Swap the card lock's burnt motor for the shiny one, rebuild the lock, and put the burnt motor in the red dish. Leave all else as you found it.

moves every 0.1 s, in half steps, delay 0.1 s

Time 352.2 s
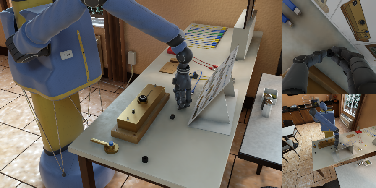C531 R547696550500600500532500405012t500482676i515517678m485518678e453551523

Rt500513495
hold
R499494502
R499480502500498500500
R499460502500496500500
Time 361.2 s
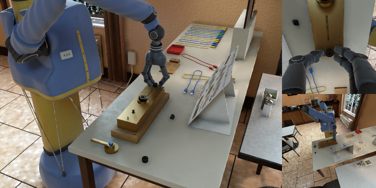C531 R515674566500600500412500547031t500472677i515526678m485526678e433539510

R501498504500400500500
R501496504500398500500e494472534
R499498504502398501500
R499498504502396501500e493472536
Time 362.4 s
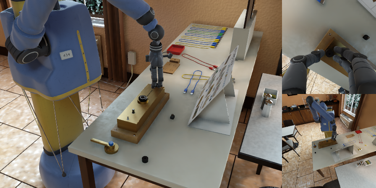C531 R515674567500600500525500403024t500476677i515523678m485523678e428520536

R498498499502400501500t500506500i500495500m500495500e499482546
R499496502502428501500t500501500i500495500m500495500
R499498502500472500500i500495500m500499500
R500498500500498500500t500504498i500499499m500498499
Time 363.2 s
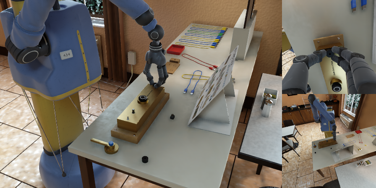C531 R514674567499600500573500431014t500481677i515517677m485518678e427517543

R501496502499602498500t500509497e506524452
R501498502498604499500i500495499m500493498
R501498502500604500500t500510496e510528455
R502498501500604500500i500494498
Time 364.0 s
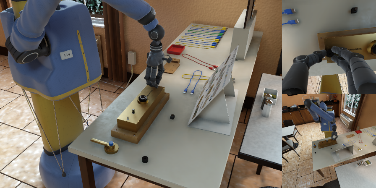C531 R515674567500600500435500424013t500481677i515517678m485517678e430528523

R499498502500602500500e509532463
R498498501498602499500
R498496501498604499500
R498496501500602500500e510532467
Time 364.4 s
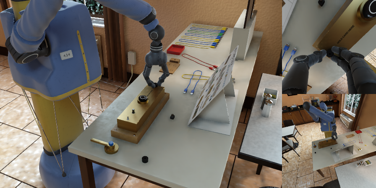C531 R515674567500600500400500490013t500481677i515517678m485517678e431534515

R498498501500600500500
R499496504499598502500
R497496503499598502500e512530474
R497498503500598500500
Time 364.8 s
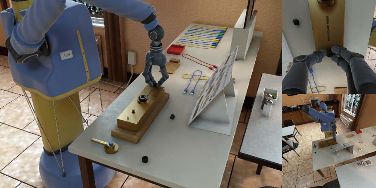C531 R515674566500600500421500562013t500481677i515517678m485517678e433541508

R497498503498596499500e509530478
R497496503498598499500
R498496506500600500500e510532480
R498498506500598500500
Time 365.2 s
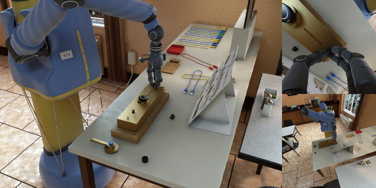C531 R515674566500600499483501598013t500481677i515517678m485517678e434547502

R498496506500598500500e510530480
R498496506500598500500
R498498506500600500500e510530482
R500496506500598500500
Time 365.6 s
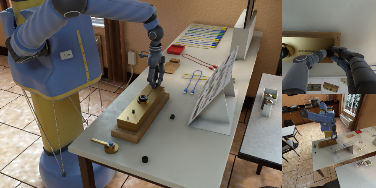C531 R514674566500600500554500584013t500482677i515517678m485517678e436554498

R500496506500598500500
R500496506500598500500e508528486
R501498504500600500500
R501496504498588499500
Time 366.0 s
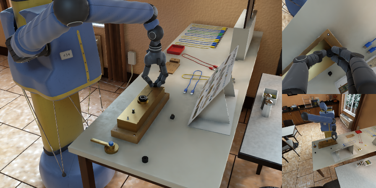C531 R514674566500600500594500534013t500481677i515517677m485517678e438560494

R501496504498554499500
hold
R501496502500502500500t500509497i500496499m500495498
Rt500510497m500494498
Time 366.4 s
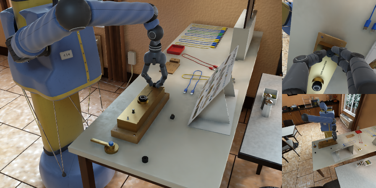C531 R514674567500600499599500484013t500482677i515517678m485517678e439563493

Rt500506498i500498499m500496498e498494501
Rt500502500i500499500m500499500e496486507
R501496502500498500500t500499500i500501500m500501500e495480511
R501498502500492500500t500498499i500502500m500502500e494478513
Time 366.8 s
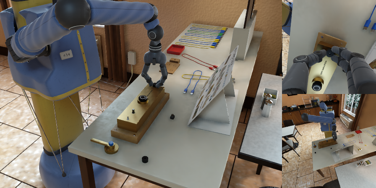C531 R514674567500600500599500484014t500481677i515517678m485517678e438562494

R501498502500480500500t500497499i500504500m500504500e494476513
R499498502500448500500t500496499i500505500m500505500
R499498502500418500500t500493500i500507500m500507500e492474514
R500498500500404500500t500495500
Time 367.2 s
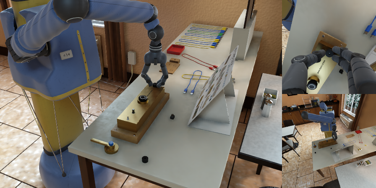C531 R514674567500600500600500503021t500477677i515520678m485521678e437556496

R499498502500400500500e493474517
R499498502500404500500e495486509
R500498500500410500500
R502498501500414500500
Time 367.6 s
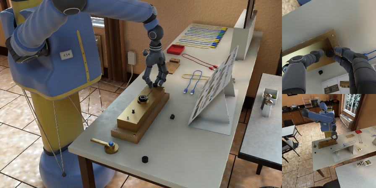C531 R514674566500600500572500569031t500472677i515526678m485526678e435551500

R502496501500412500500
R501498502499406502500e496476520
R501498502499404502500
R501498504500402500500e495472524
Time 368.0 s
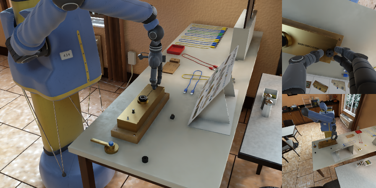C531 R515674566500600500514500599031t500472677i515526678m485526678e434547503

R501498504500402500500
R501498502500402500500e494474525
R501498502502402501500
R501498502500402500500e494472527
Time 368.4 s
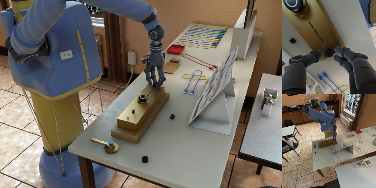C531 R515674566500600500452500588031t500472677i515526678m485526678e433540509

R501496504500402500500
R500496506500400500500e496472534
R501498504500400500500
R499498502500398500500e494474534
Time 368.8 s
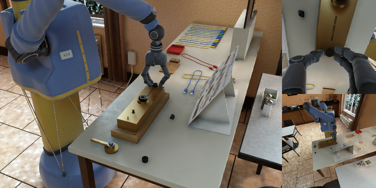C531 R515674567500600500403500523031t500472677i515526678m485526678e432534516

R499498502502398501500
R501498504502398501500e495474538
R499498504500396500500
R497496503500396500500
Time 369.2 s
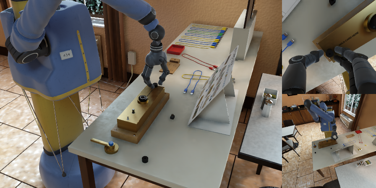C531 R515674567499600500414500449031t500472677i515526678m485526678e430528524

R497498503500398500500e495476538
R499498504502398501500
R499498504502396501500t500502500i500499500m500498500e497478543
R499498504500398500500t500506500i500496500m500495500
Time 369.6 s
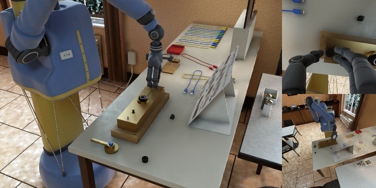C531 R515674567500600500475499403031t500472677i515526678m485526678e429522533

R498498501500398500500m500495500
R498498501500398500500t500506500i500496500m500495500e497484545
R498498499502398501500t500506500i500495500m500495500
R498498501502408501500t500506500m500495500
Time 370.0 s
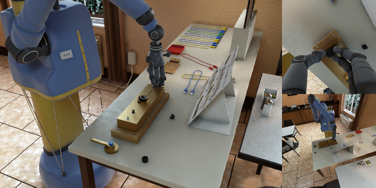C531 R515674567500600499549500413021t500478677i515522678m485521678e428517544

R500498500500446500500t500501500i500495500m500495500
Ri500495500m500500499e505504491
R501498502500504500500t500504499i500499500m500498499e505512470
R501498502500520500500t500508497i500499499m500496498e505514462
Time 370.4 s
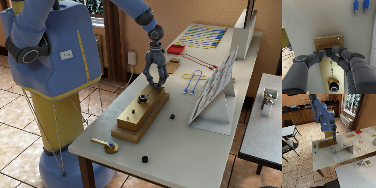C531 R514674567500600499581500442016t500480678i515518678m485518679e427515548

R499498502500554500500t500511496i500497498m500493498
R501498502498586499500t500512496i500495498m500492498
R503498503498602499500e508524452
R503496503498604499500m500494498
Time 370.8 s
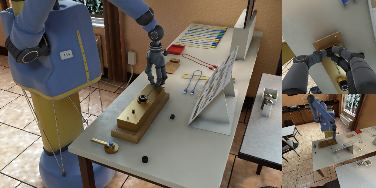C531 R514674567500600500554500416013t500481677i515517678m485517678e428519539

R501498502500606500500e508526454
R501498502501604498500
R502498501498602499500
R502498501498602499500
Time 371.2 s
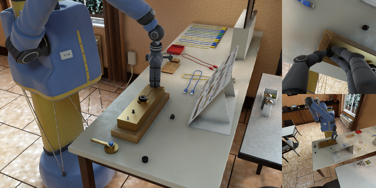C531 R515674567500600500480500402013t500482677i515517678m485517678e429524529

R500498500498604499500e510530461
R500498500500604500500
R500496500500602500500
R500498500498602499500e510530467
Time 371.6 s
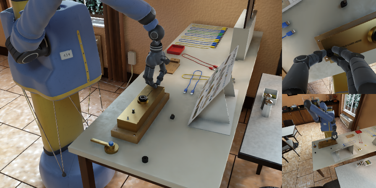C531 R515674567500600500417500444013t500482677i515517678m485517678e430530520

R498498501498602501500
R498496501499600502500e511530470
R498498501500600500500
R498496501498598499500
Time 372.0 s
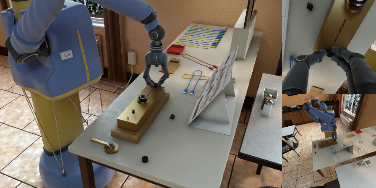C531 R516674566500600500402500517013t500482677i515517678m485517678e432537512

R498498501498600499500e510532474
R497498503500600500500
R497496503500598500500e509530476
R497496503500596500500
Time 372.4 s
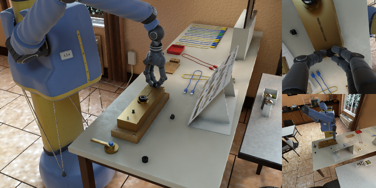C531 R515674566500600500440500580013t500482677i515517678m485517678e433544505

R496498505500596500500
R496498505499592502500e510530482
R498496506499588502500
R498496506500588500500e504510495
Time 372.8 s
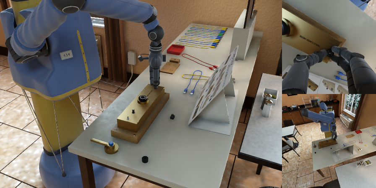C531 R515674566500600500507500600013t500482677i515517678m485517678e435550500

R498496506500592500500
R498496508498596499500e508520488
R500498506500598500500e509526484
R500496506500598500500
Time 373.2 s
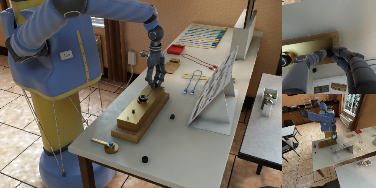C531 R514674566500600500569500573013t500482677i515517678m485517678e436553498

R500496506500598500500
R500498506498598499500e508530486
R502496507498588499500
R503496505500552500500
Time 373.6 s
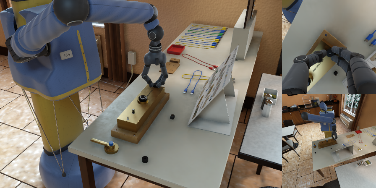C531 R514674566500600500600500507013t500482677i515517678m485517678e438559495

hold
R501496502500502500500
hold
Rt500507497i500496499m500496499
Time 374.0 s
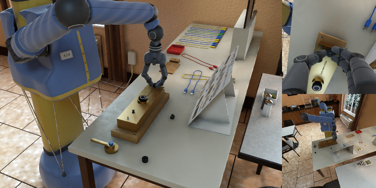C531 R514674567499600500599501484013t500482677i515517678m485517678e438561494

Rt500502500i500499500m500499500
Rt500499500i500501500m500501500
R501496502500492500500t500498500i500502500m500502500
R501498502500480500500t500497500i500504500m500504500
R501498502500448500500t500495499i500505500m500505500e496484507
R499498502500416500500t500491499i500507500m500508500
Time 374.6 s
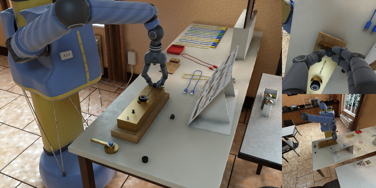C531 R514674567499600500600501490018t500479678i515519678m485519678e438561494

R499498502500404500500t500493499i500505500m500505500e492474512
R499500502500402500500t500497499
R502496501500400500500t500501500e491472516
R502498501500400500500
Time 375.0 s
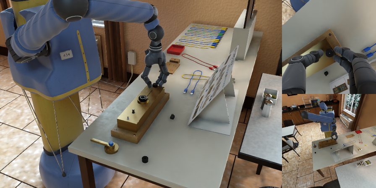C531 R514674566500600500584500554032t500471677i515526678m485526678e437555497

R501498502500402500500t500501500e493474517
R499498502500404500500
R501496502500402500500e492472519
R501498502500402500500
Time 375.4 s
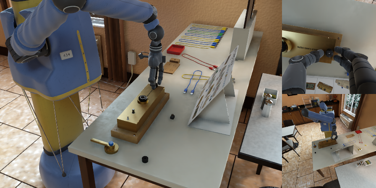C531 R515674566500600500525500597031t500473677i515526678m485526678e435549501

R501498502500400500500e495472524
R501498502500402500500
R501498504500402500500e494474525
R501498504500400500500
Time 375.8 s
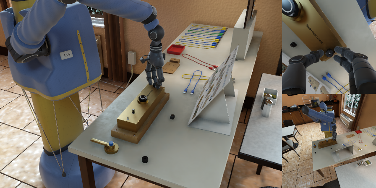C531 R515674566500600500453500588031t500473677i515526678m485526678e434542507

R501496502500402500500e495472530
R501496502500402500500
R501498504500402500500e496474532
R501498504500402500500
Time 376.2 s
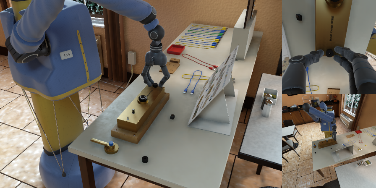C531 R515674566500600500405500533031t500473677i515526678m485526678e432536513

R499498504500400500500e494474534
R499498504502398501500
R499498504502396501500e495474538
R499498502500396500500
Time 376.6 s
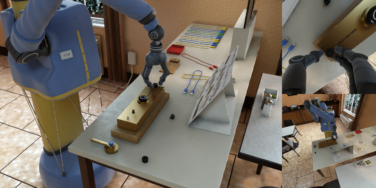C531 R515674567500600500405500468031t500473677i515526678m485526678e431530521

R499496504500398500500
R496498505500398500500
R498498501500398500500e495476543
R498498501500398500500t500505500i500495500m500494500
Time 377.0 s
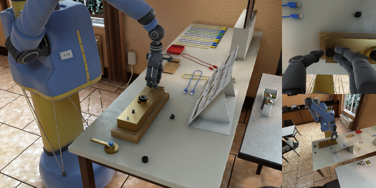C531 R515674567500600500464500407031t500473677i515526678m485526678e429524530

R499498504500398500500
R499498504502396501500t500505500i500495500m500494500e499482546
R499498502502396501500t500505500i500495500m500494500
R498498501500398500500t500505500i500495500m500494500
